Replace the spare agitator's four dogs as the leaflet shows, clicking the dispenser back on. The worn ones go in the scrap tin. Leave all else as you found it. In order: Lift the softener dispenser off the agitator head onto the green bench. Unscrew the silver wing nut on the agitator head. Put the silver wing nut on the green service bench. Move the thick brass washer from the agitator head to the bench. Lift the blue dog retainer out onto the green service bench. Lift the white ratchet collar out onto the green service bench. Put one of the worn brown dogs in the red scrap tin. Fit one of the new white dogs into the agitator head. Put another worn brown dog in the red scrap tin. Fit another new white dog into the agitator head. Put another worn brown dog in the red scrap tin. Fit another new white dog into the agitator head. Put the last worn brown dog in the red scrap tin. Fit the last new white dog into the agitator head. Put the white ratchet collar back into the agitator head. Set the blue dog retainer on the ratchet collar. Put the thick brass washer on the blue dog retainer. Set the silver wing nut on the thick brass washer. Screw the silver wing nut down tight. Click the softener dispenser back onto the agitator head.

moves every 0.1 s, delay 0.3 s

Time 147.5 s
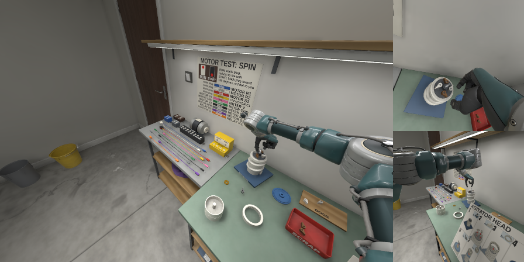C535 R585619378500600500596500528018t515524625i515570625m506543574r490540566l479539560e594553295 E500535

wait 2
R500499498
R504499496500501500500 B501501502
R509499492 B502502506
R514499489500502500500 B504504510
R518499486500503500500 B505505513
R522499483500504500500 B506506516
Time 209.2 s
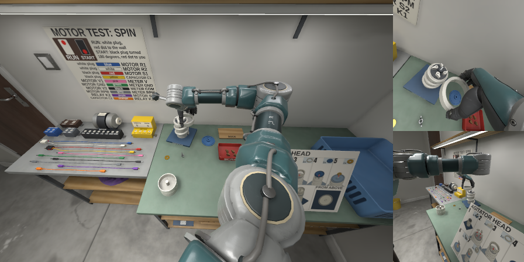C545 R484612390500600500525500597086t515499625i521599625m504599625r487595622l472595607e556556342 E445545

R491526521501492500500
R497530508
R499526500e494501503
R500516498501500501500e497498502
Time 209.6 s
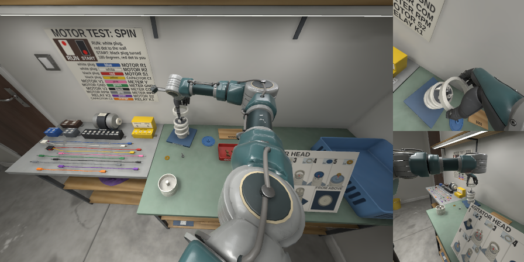C545 R477615408500600499506501600086t515499625i521599625m504599625r487595622l472595607e549557344 E445545

hold
hold
hold
hold
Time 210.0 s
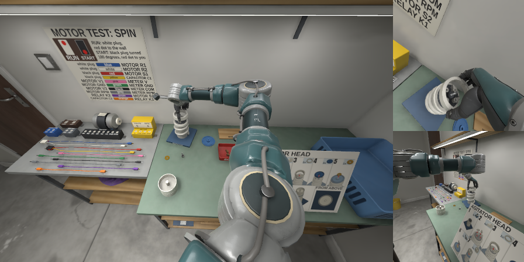C545 R476624409500600500504500600086t515499625i521599625m504599625r487595622l472595607e548557345 E445545

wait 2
R500503497
R499506497
R499508497t500521501i499484502m501494501
R499509498
R500510498
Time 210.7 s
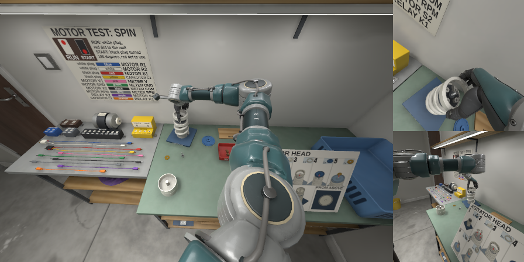C545 R476624409500600500504500600086t515499625i521599625m504599625r487595622l472595607e548557345 E445545

R500509499
R501507499
R501506498
hold
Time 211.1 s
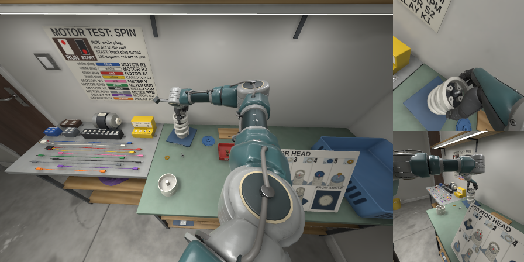C545 R476628409500600500504500600086t515498625i521599625m504599626r487595622l472595607e547558345 E445545

hold
hold
hold
hold
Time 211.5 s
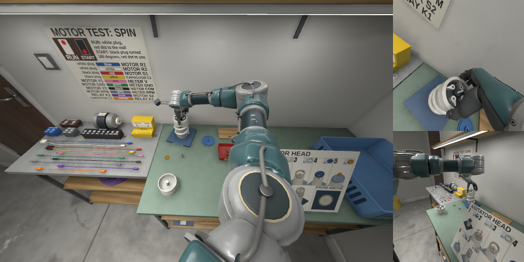C545 R476631409500600500504500600086t515498625i521599625m504599626r487595622l472595607e546558345 E445545

hold
Rt500511501i500492501m500497500
R500498499t499500500i500499500m500499500
Rt500499500i500501500m500501500r500501500l500501500
Rt500499500i500502500m500502500r500502500
Rt500499500i500502500m500503500r500503500l500502499
Rt500498500i500502500m500503500r500504500l500503499
Rt500494499i500504499m500504500r500508500l500506497
Rt501494499i500502500r500508500l500508496
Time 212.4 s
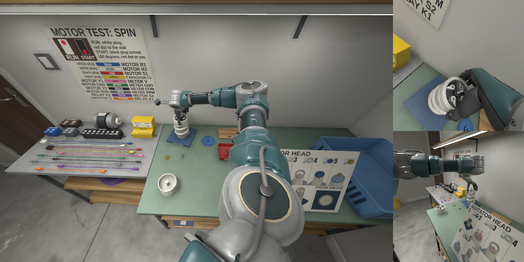C545 R476631409500600500504500600090t514496624i521601625m504601626r487595622l472597606e546558345 E445545

Rl500506497
hold
R501498498r500501500l500501500
R501491498
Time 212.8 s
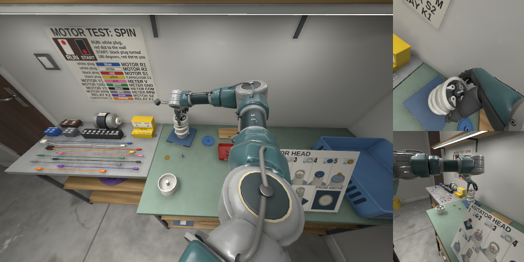C545 R476631409500600500504500600096t515491624i521605624m504605626r487603622l472602604e546558345 E445545

R501483498
R500476498
R500474498
R500477498
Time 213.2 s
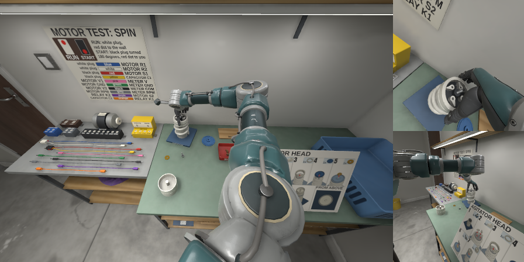C545 R476630409500600500504500600096t515489623i521605625m504605626r487606622l472604602e547558345 E445545

R500482498
R500490498
hold
hold
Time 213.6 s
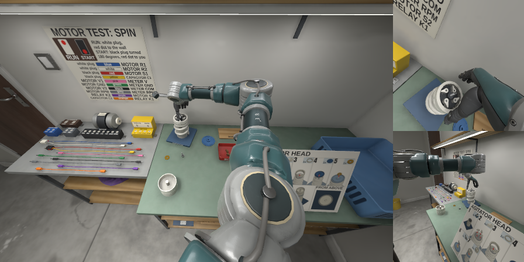C545 R476620409500600500504500600096t515489623i521605625m504605626r487606622l472604602e548556345 E445545

hold
Ri499500500m500493500r500498500
Rt500499500i497501500m500470494r500480500l501492504
Ri495501499m501446473r501448486l503465506
Ri495501499m502450456r502438456l507440487
Rm503470460r502458447l506444459
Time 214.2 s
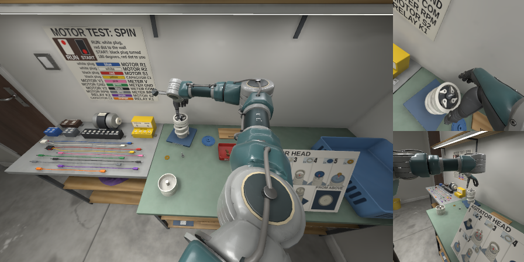C545 R476618409500600500504500600096t515489623i521605625m504601626r487604622l472604602e549556345 E445545

Rr501486460l501471455
Rl501495470
Rm500500494r501500495l501502491
R503499498t500502501i500497501l501500496
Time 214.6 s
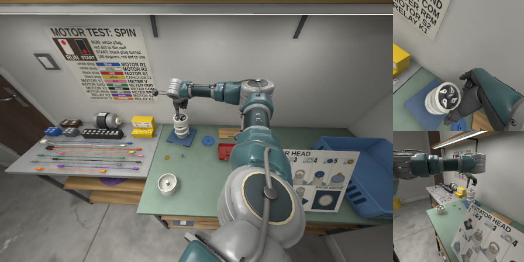C545 R476618409500600500504500600071t515488623i516603625m506545582r489540575l477538580e549556345 E445545

R513496496t500508501i500492501m500500497l501500498
R526492493t500511501i500488500
R541489489t500513501i500490498
R549490486i500491491
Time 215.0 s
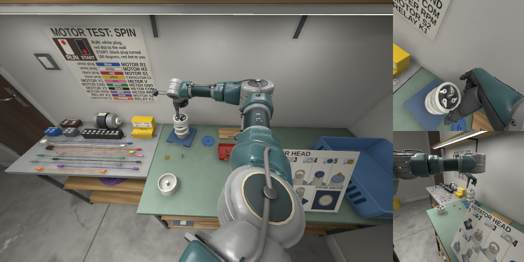C545 R477618408500600500504500600069t515489623i515601625m506544575r490540566l478539561e551556344 E445545

R551500486i500489484
R547513487t500501497i501489484
R538531490t500505493i501491490
R529543492t500510486i500497497e514503489
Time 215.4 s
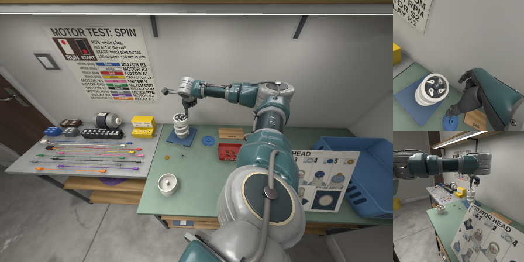C545 R493614404499600501504499600046t515503626i515585621m506544575r490540566l479539560e567556336 E445545

R524550493t500511484i500498500e507504494
R523551494t500510487e503503497
R523551494t499500502i500496499m500500499l500500499
R522550493t499497502i500499500
